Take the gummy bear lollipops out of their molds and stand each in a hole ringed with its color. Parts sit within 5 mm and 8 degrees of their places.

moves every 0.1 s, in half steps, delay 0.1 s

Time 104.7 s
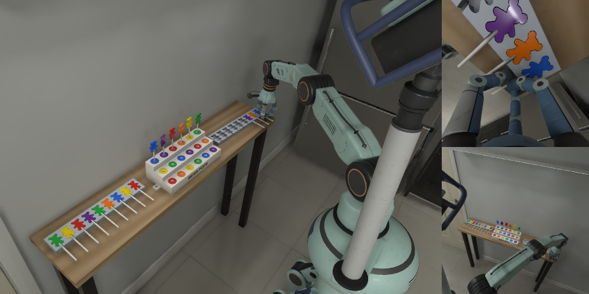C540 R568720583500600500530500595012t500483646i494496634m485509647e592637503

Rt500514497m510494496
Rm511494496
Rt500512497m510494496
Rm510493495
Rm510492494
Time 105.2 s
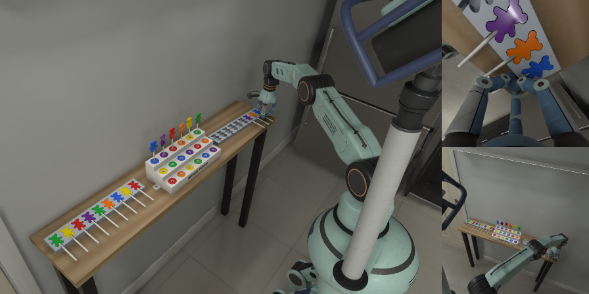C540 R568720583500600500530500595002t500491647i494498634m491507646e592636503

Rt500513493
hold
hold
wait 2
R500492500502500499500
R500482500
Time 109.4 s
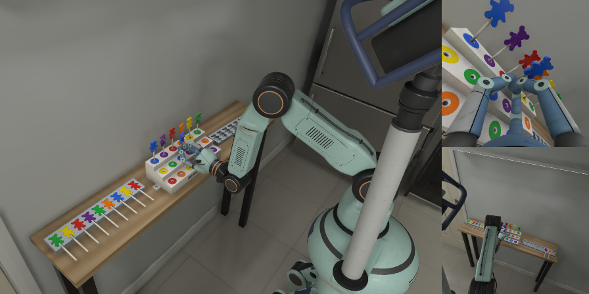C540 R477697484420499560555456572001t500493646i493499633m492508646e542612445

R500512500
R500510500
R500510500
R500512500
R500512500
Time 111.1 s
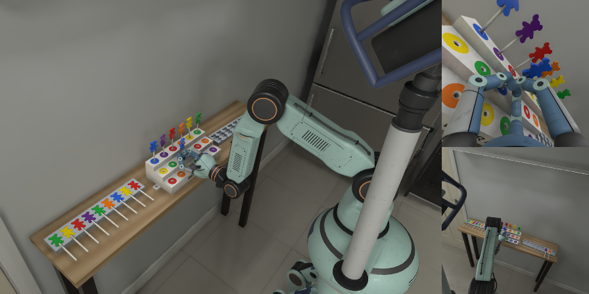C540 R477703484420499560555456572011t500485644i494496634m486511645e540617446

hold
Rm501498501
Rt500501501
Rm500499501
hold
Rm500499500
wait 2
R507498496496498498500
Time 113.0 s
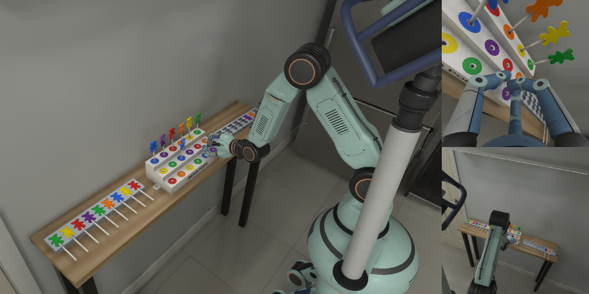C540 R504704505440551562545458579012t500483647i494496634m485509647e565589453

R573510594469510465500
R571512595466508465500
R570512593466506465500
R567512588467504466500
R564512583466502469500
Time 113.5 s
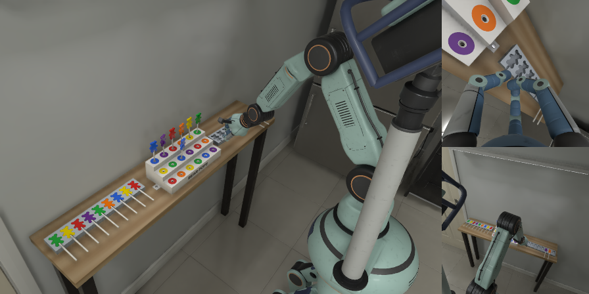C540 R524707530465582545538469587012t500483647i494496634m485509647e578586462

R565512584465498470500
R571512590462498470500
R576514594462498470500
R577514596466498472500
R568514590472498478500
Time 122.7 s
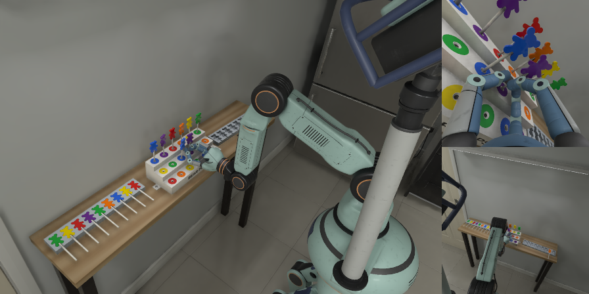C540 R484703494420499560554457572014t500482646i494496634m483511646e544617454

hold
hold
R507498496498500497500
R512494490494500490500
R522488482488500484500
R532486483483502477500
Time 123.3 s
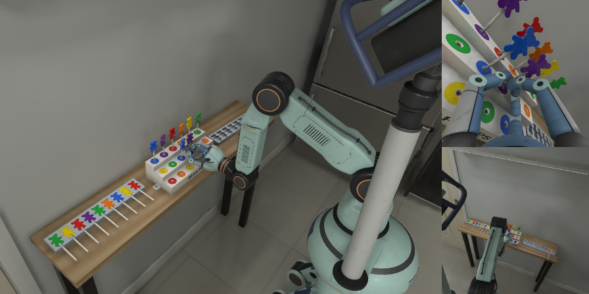C540 R486702492420505560552457573012t500483646i494496634m485509646e546611452

R546490509482506471500
R557494542481510467500
R567500569481512467500
R572504585480514465500
R575508592479516466500
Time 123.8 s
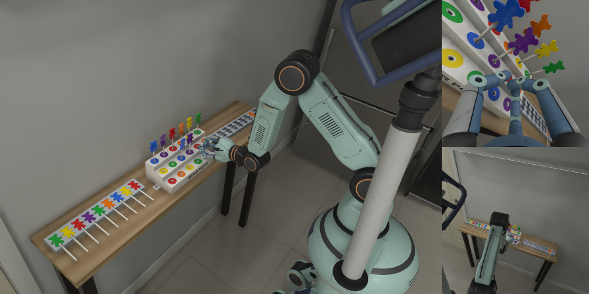C540 R501702502431536562546455577012t500483646i494496634m485509646e563593455

R572510592478516464500
R572512592474514462500
R572512592469512463500
R574512595467508462500
R571514595464506461500
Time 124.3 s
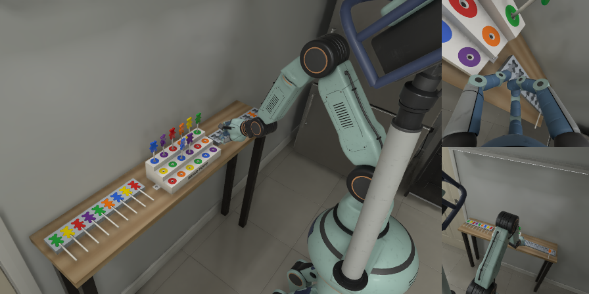C540 R519705524453566558542458581012t500483646i494496634m485509646e575586459

R570514593462504462500
R573514594460502466500
R579514597459500469500
R576514594460500471500
R575514592464500473500
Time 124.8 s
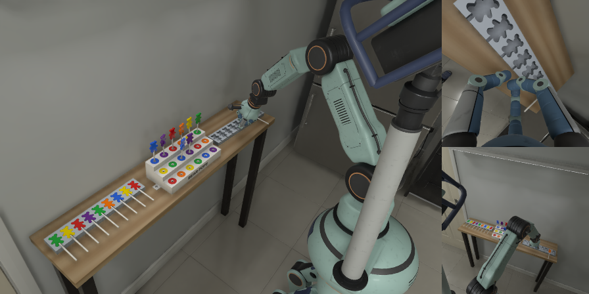C540 R539709550480593531532477592012t500483646i494496634m485509646e582593474

R572514592467500478500
R568514585473500484500
R557514573481500488500
R542516552489500493500
R525516532493500497500
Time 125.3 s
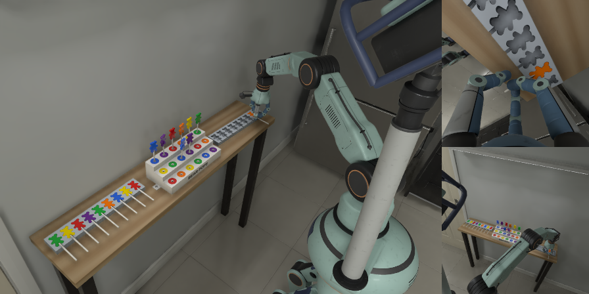C540 R559714574499600502529498596012t500483646i494496634m485509646e587622497

R511510517
hold
hold
hold
hold
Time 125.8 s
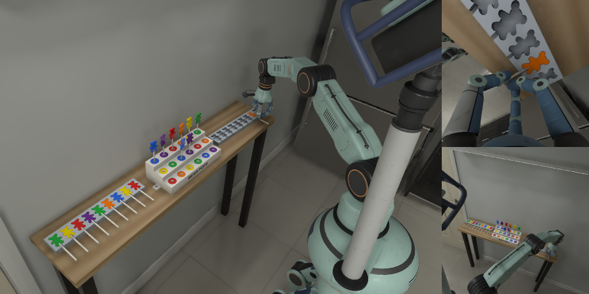C540 R561715577500600500529500596012t500483646i494496634m485509646e588626499

hold
R499512503
R499524503500498500500
R499526503
R500518500
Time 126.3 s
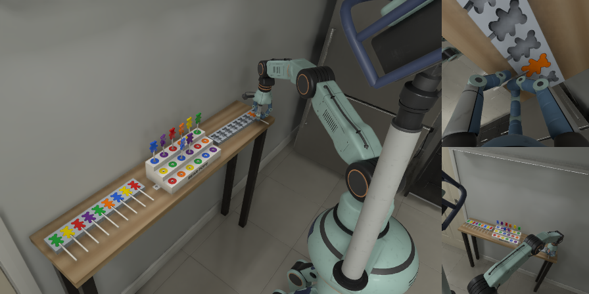C540 R561719577500600500528500596012t500483646i494496634m485509646e588628499

hold
R500502500
hold
hold
Rt500510499m506496500
Rt500514497m509494497
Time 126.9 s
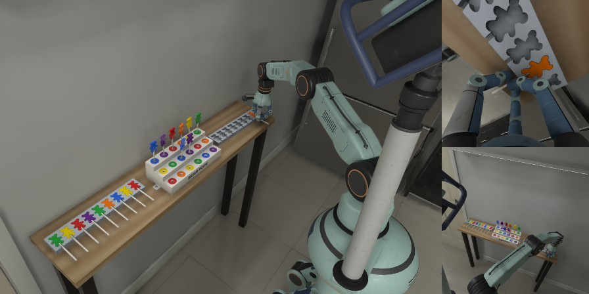C540 R561720577500600500528500596012t500483646i494496634m485509646e588629500

Rt500514496m510494497
Rm511494495
Rm511493494
Rt500510495
Rt500513493
hold
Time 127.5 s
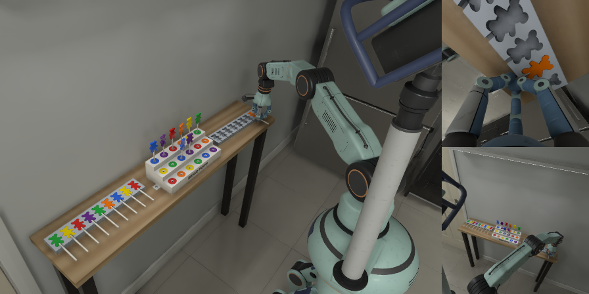C540 R561720577500600500528500596002t500492646i493498634m491507646e588629500

hold
R500492500m509491494
R499482498t500511494
R499468498
R498460497503500501500
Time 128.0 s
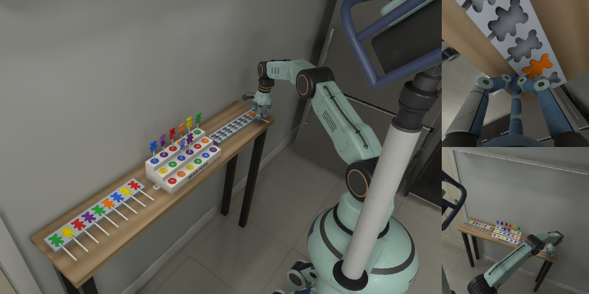C540 R561718577500600500528500596001t500493646i493499633m492508646e588628499

R480458479517502504500
R460458459531504509500
R441462436540500515500
R425470417546496521500
R418476407546494525500
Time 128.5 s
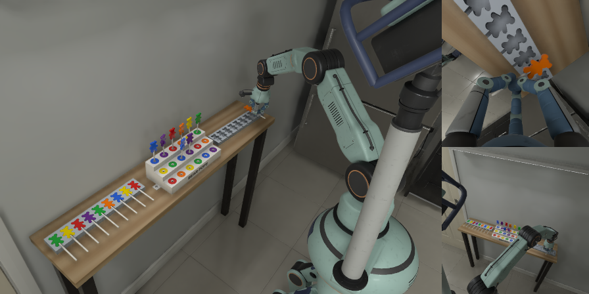C540 R551707567491596525530479593001t500493646i493499633m492507646e585598481

R418480407544494529500
R418480410543490534500
R422480414540488537500
R426480416537490540500
R426480419534488543500
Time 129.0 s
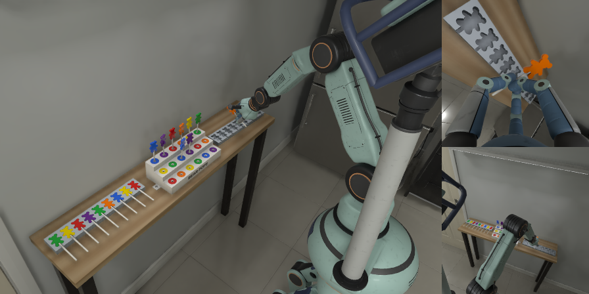C540 R528700544462572558534453581001t500493646i493499633m492507646e581585464

R431480423532486544500
R433482427530486547500
R436488432526486550500
R437492433524484549500
R442496442522486546500
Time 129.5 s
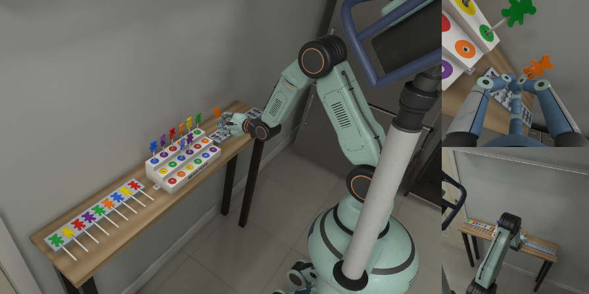C540 R510694523432532566547450573001t500493646i493499633m492507646e569593463

R451500453519486542500
R463506467514488534500
R473510479509492525500
R483508492507496515500
R493504497
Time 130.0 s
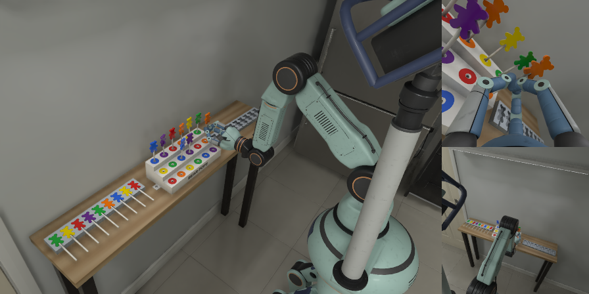C540 R499694513421503561554456572001t500493646i493499633m492507646e559606467

hold
hold
hold
R501504502
R501508502497500499500
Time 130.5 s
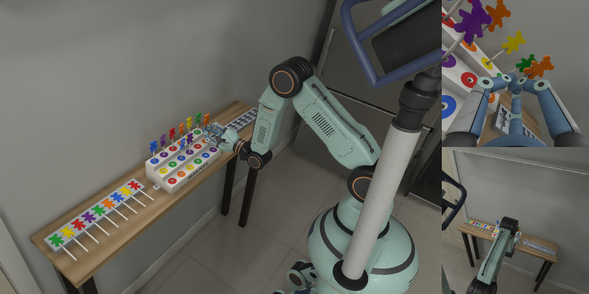C540 R499694513420500561555456571001t500493646i493499633m492507646e557609467

R501512502
R501512502
R501512502
R500512500
R500512500
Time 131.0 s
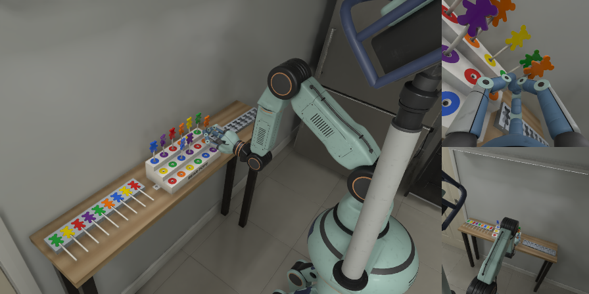C540 R499697513420501561554457572001t500493646i493499633m492507646e557610468

R500510500
R500512500
R500512500
R500512500
R500510500
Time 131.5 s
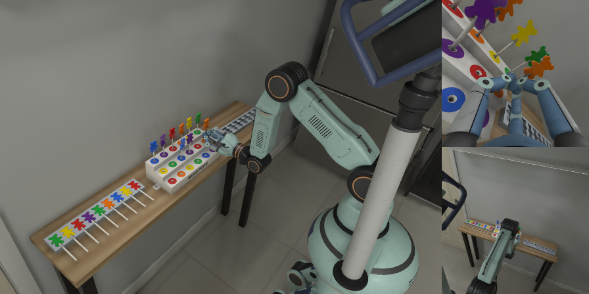C540 R499700513420501561554457572001t500493646i493499633m492507646e556614469

R500510500
R502512499
R502510499
R500504500
hold
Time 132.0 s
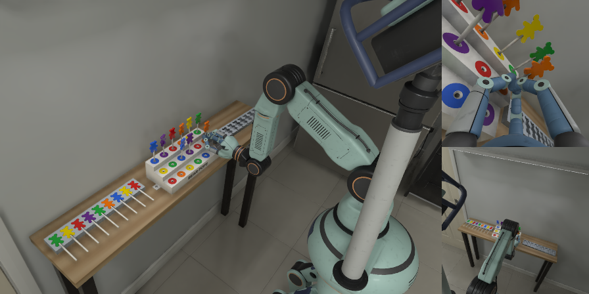C540 R499703513420501561554457572001t500493646i493499633m492507646e555616470

hold
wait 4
Rt500491499m493504499
Rt500492498
Rt500491498
Rt500495501m496502501
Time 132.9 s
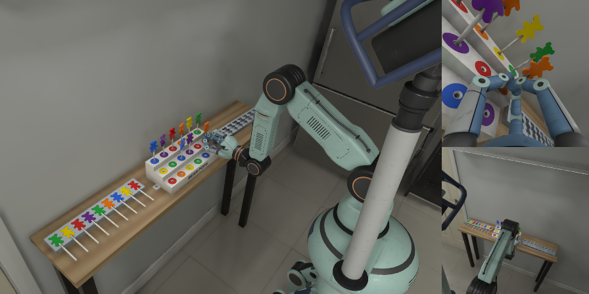C540 R499703513420501561554457572009t500486644i493497633m487510645e554616470

Rt500498502m499499501
Rt500500502m500498501
Rm501498501
Rt500500501
hold
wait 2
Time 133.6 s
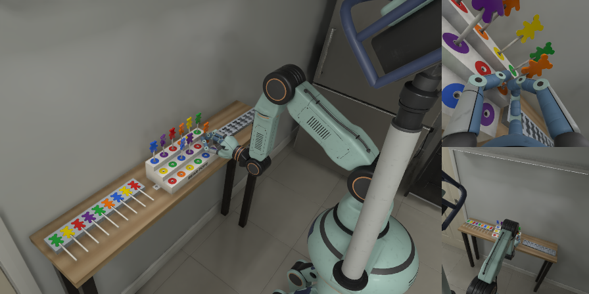C540 R499703513420501561554457572012t500483647i494496634m485509646e554616470

R506496494496500498500
R514494489492500491500
R523490483488500484500
R528488477483500477500
R519490474473498472500
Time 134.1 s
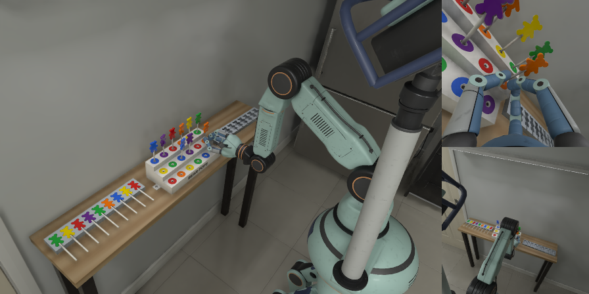C540 R503702510421514560550457576012t500483647i494496634m485509646e559606467

R504492472466498469500
R493498469463498467500
R487502464460498466500
R482504457458498463500
R476506451458498460500
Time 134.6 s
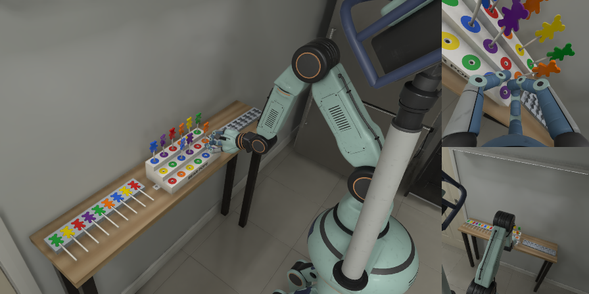C540 R502702501430552548538471588012t500483647i494496634m485509646e568589456

R471508443463498460500
R467508433463496457500
R463510422462494455500
R463512419465494456500
R463514419470496453500
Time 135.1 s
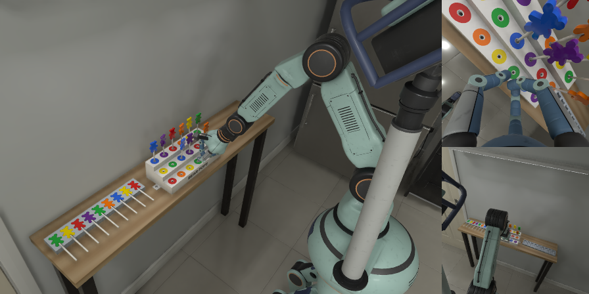C540 R495705483456587522527490596012t500483647i494496634m485509646e570582445

R465514425474496450500
R469512439477498456500
R474508448480498461500
R479504459486498471500
R481502470493498481500
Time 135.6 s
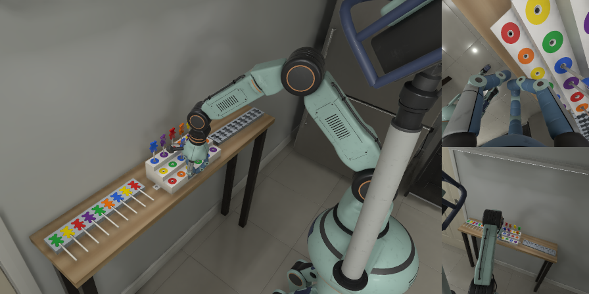C540 R487708464496600501523500597012t500483647i494496634m485509646e555593442

R489500483496500490500
hold
hold
hold
hold
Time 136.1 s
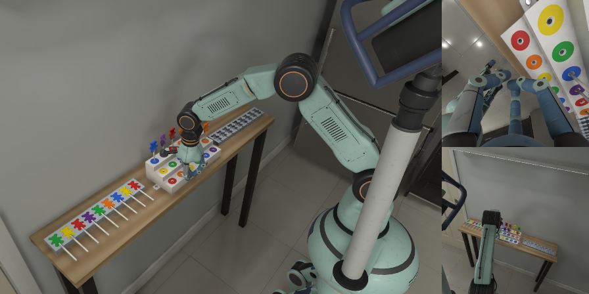C540 R486708461500600500523500597012t500483647i494496634m485509646e553595441

hold
B500501500
B500504500
B500508500
B500513500
B500517500
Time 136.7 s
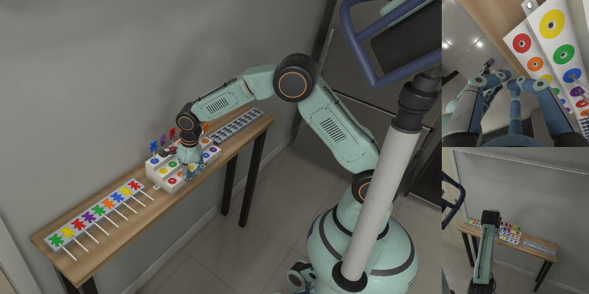C540 R484708459500600500523500597012t500483647i494496634m485509646e551595439

B500520500
B500524500
B501527500
B501530500
B500532500
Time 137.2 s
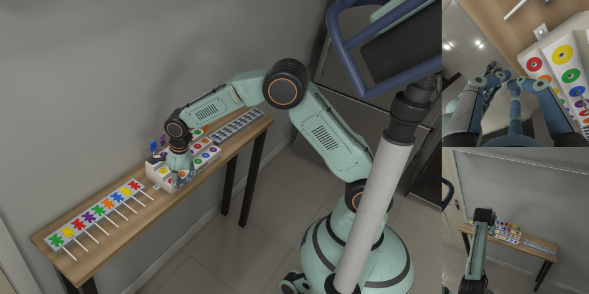C540 R475708449500600500523500597012t500483647i494496634m485509646e542595428

B500534500
B500536500
B500537500
B501538500
B501537500
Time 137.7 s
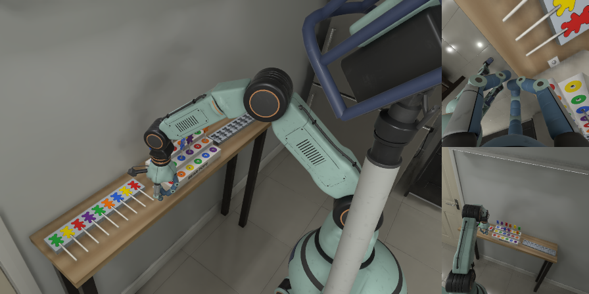C540 R463708435500600500523500597012t500483647i494496634m485509646e532595416

B501538500
B500537500
B500535500
B500534499
B500531499
